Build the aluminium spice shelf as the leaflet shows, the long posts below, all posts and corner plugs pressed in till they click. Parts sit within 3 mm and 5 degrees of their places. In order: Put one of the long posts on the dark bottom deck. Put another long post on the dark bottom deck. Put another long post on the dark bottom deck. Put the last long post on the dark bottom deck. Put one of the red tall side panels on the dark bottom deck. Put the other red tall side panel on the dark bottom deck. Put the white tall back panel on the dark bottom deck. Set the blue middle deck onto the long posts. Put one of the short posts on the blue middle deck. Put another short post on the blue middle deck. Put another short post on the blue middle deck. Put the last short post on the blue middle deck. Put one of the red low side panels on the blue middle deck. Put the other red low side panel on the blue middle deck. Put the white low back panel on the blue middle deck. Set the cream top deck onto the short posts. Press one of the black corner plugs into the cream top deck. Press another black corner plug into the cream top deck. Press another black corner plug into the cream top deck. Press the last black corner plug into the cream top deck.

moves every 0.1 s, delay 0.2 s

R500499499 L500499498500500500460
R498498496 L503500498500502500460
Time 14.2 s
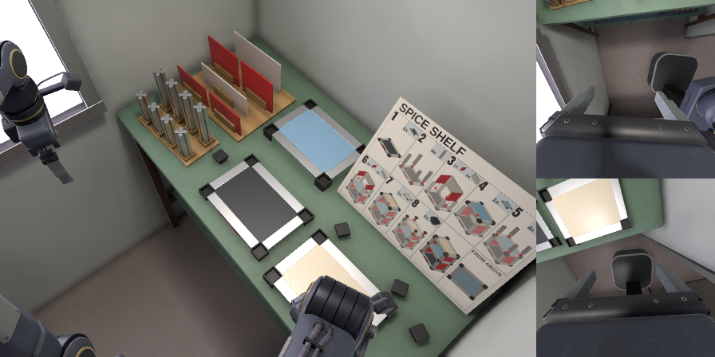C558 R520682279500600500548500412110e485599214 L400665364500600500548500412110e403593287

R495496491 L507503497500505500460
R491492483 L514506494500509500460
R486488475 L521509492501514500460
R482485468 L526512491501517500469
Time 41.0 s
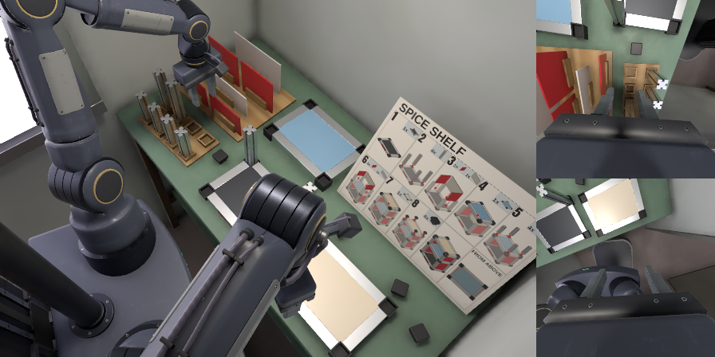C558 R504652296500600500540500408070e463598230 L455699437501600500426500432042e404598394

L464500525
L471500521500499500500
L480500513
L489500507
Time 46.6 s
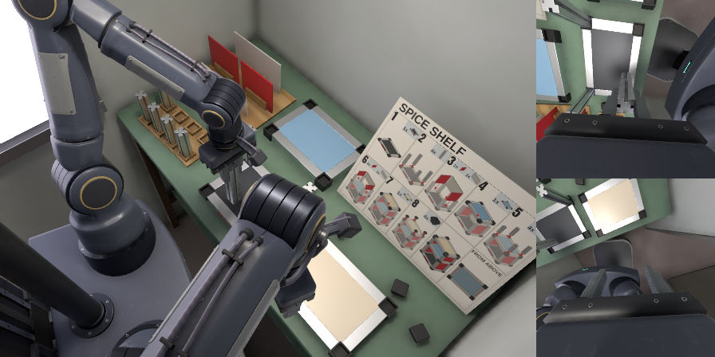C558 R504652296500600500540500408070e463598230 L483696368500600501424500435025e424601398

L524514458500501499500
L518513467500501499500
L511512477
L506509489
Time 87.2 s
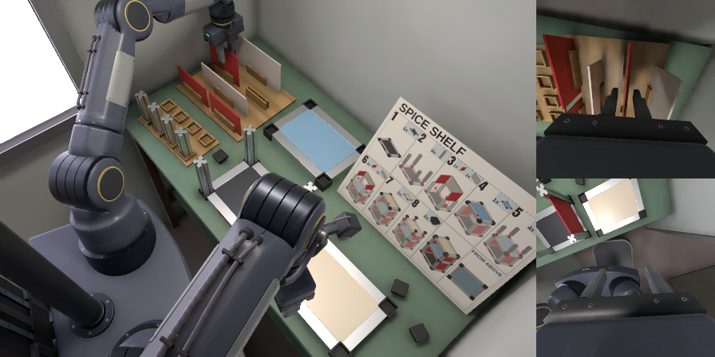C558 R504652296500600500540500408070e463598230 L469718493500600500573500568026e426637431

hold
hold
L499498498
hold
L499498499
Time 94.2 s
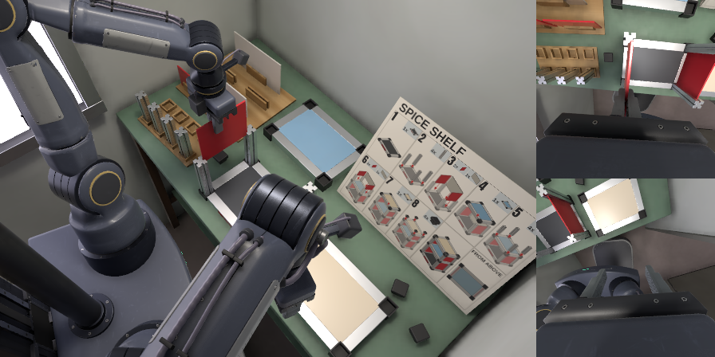C558 R504652296500600500540500408070e463598230 L471686397500600500564500424003e401595386

L500535500
L500535500
L499534499e515511524
L499532499
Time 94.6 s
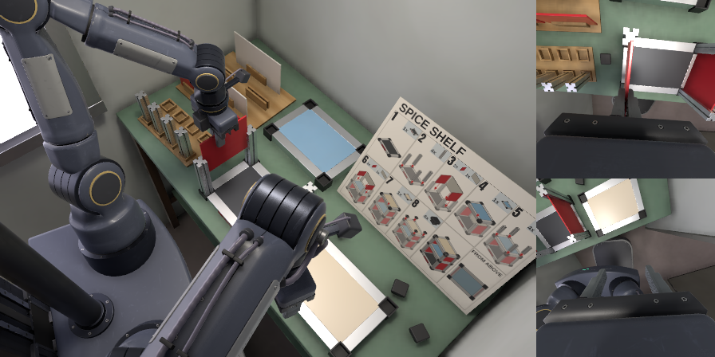C558 R504652296500600500540500408070e463598230 L472702397500600500564500424003e407598394

L499527499
L499520499
L499513499
L500507500
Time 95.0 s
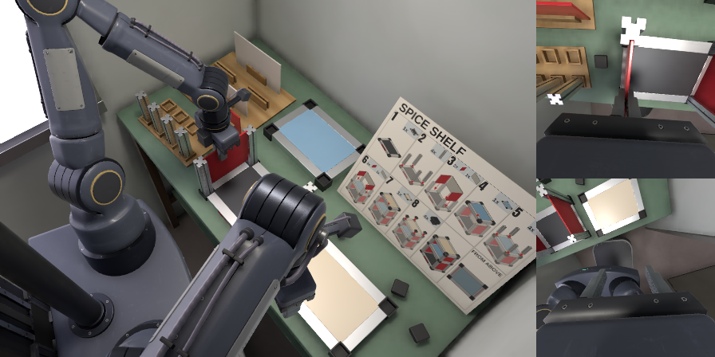C558 R504652296500600500540500408070e463598230 L471713397500600500564500424003e413602402

hold
hold
L499500499500500500523
hold
hold
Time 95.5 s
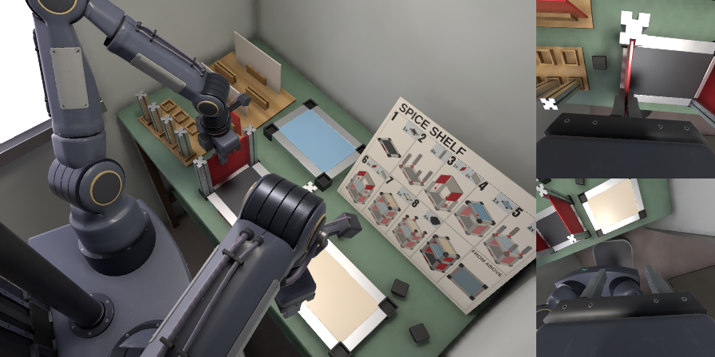C558 R504652296500600500540500408070e463598230 L472715397500600500565500424003e414603403

hold
hold
L499499500
L499498500
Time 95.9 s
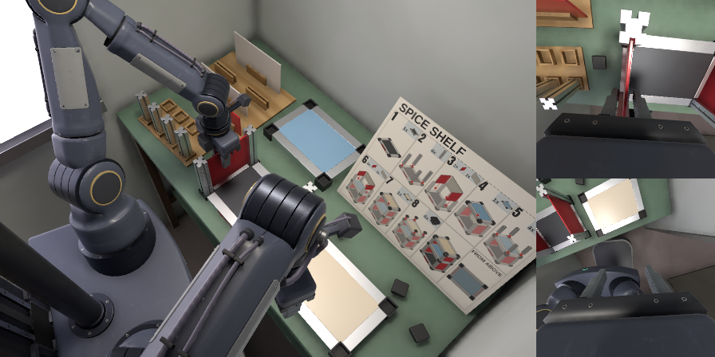C558 R504652296500600500540500408070e463598230 L472715397500600500564500424026e414603403

L499492500
L500485500
L500475503500499500500
L502468507500496500500
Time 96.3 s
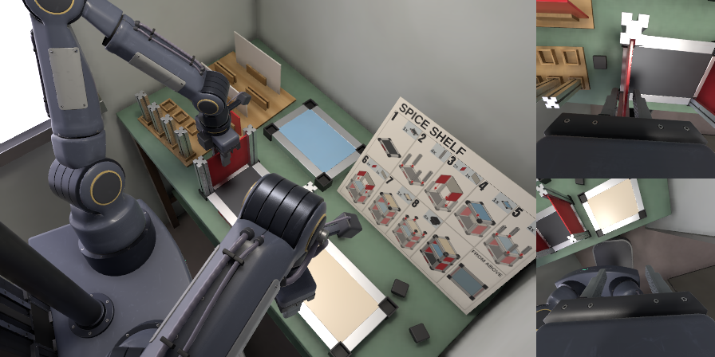C558 R504652296500600500540500408070e463598230 L472712397500600500565500424026e412602401

L504471516500491500500
L507478524500487500500
L509486531500484500500
L510490534500482500500
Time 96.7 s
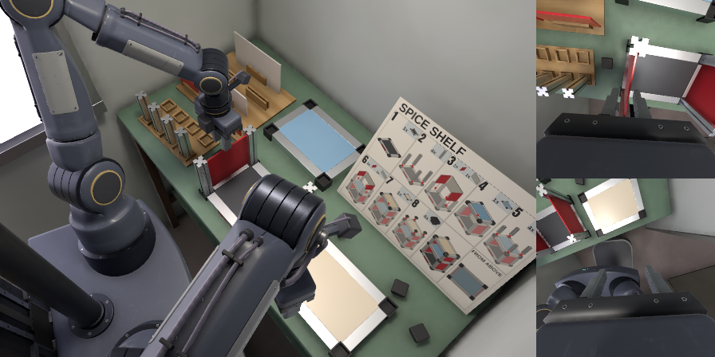C558 R504652296500600500540500408070e463598230 L474700403500600500573500432026e408599396

L511495535500481500500
L511498534500481500500
L510500534500482500500
L510501534501482500500
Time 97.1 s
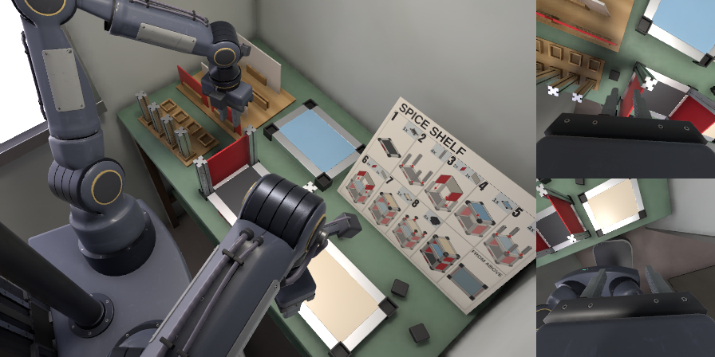C558 R504652296500600500540500408070e463598230 L479698418500600500589500454026e412602401

L510503535501481500500
L511503534501481499500e511514518
L511502534500482499500
L510502534500482500500
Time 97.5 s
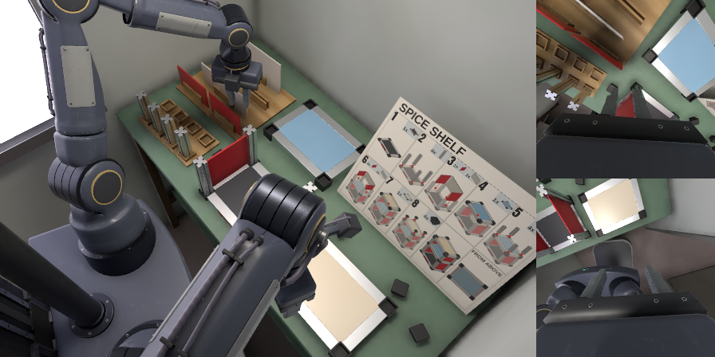C558 R504652296500600500540500408070e463598230 L484699433500600500598500480026e417607408

L511503535501482500500
L511503534501482500500
L510502534500482500500
L510502534500481499500
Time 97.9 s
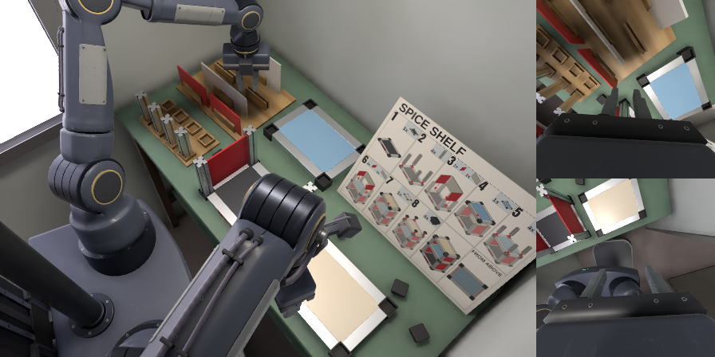C558 R504652296500600500540500408070e463598230 L489700448500600500600500506026e423614415

L511503534501482499500
L511502533501482500500
L511502533501482500500
L510503533501482500500
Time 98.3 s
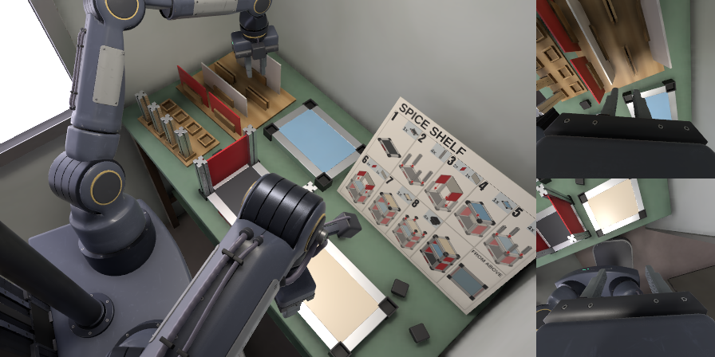C558 R504652296500600500540500408070e463598230 L493702463500600499594500534026e431622420

L510503533500482500500
L510503534500482500500
L509504530501484500500
L508504524501487500500
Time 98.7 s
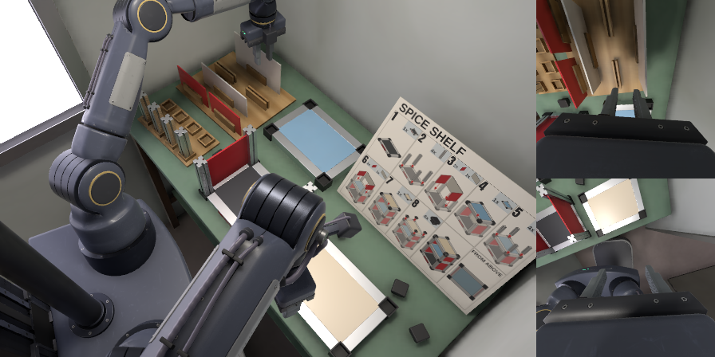C558 R504652296500600500540500408070e463598230 L498703477500600499582501557026e441634425

L505502515501492499500
L502501508501495499500
L500500503
hold
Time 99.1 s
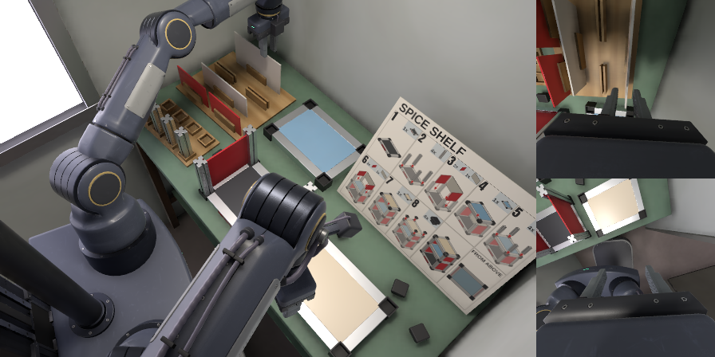C558 R504652296500600500540500408070e463598230 L501705485500600500573500568026e448644427

hold
hold
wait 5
L499505498
L499512498
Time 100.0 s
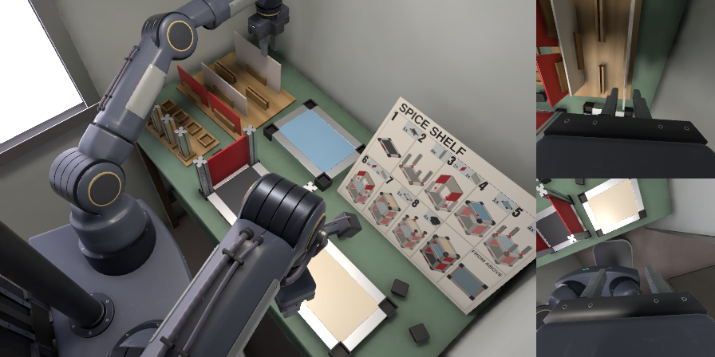C558 R504652296500600500540500408070e463598230 L501705485500600500573500569026e448644427

L499521499
L499526500
L499523499
L499515499
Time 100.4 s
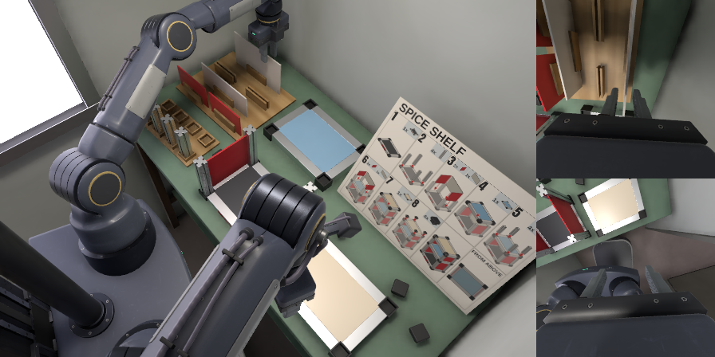C558 R504652296500600500540500408070e463598230 L501715485500600500573500569026e448646428

L499507499
hold
hold
hold
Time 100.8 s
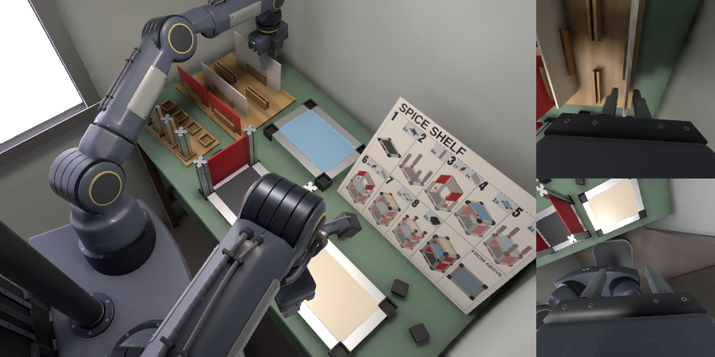C558 R504652296500600500540500408070e463598230 L501718485500600500573500569026e448647428

L500498499500500501474
hold
L500499499500500500500
hold
hold
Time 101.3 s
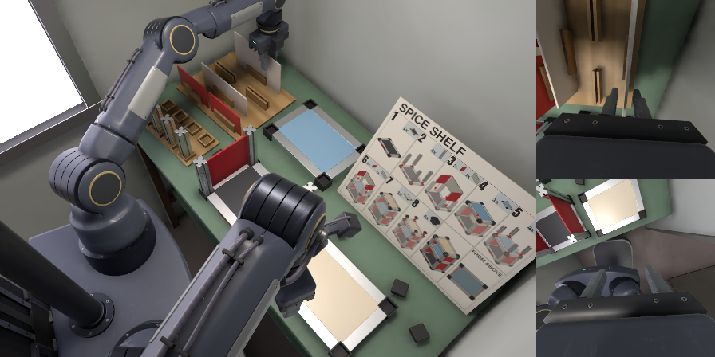C558 R504652296500600500540500408070e463598230 L501718485500600500573500569019e448648428

hold
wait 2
L499495499
L499490499
L500480498
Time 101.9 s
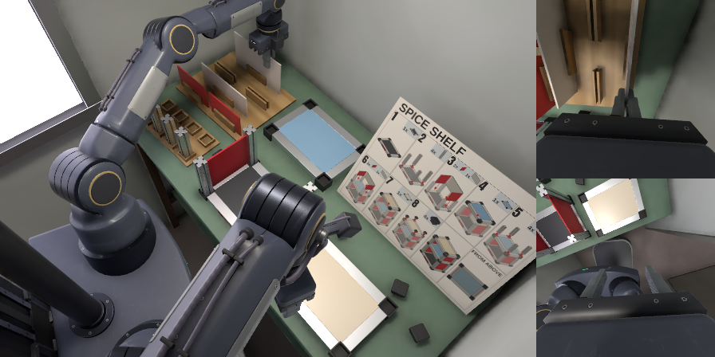C558 R504652296500600500540500408070e463598230 L501718485500600500573500569004e448648428

L500471496
L501466489e495483495
L502469476
L504474463
